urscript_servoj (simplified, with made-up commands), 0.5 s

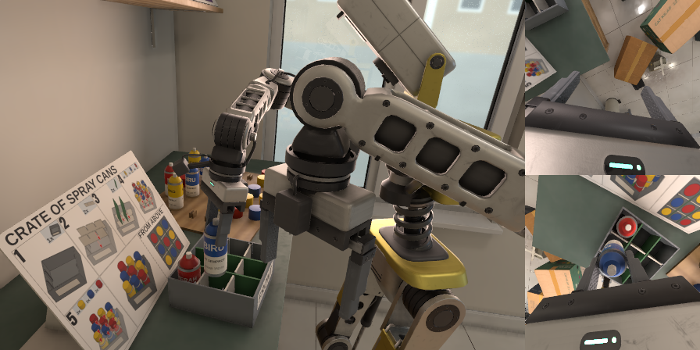R joints 105 -7 -105 66 -76 75 50, 481 106 188, 14 5 -99, 36 -93 0, 46. L joints 121 74 -97 100 -77 110 -118, 386 395 308, 0 0 -100, -57 82 0, 110. Torso joints 468. Base. Camera 496 709 566, -15 -91 -38, -99 14 6
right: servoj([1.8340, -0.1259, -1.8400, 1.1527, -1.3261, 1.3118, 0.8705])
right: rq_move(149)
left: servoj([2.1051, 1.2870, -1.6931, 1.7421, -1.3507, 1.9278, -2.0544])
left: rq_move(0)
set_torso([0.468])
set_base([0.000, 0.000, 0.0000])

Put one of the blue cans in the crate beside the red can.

right: servoj([1.6902, -0.1484, -1.9370, 1.1442, -1.4225, 1.1789, 0.9050])
right: rq_move(177)
set_base([0.000, 0.000, -0.0001])
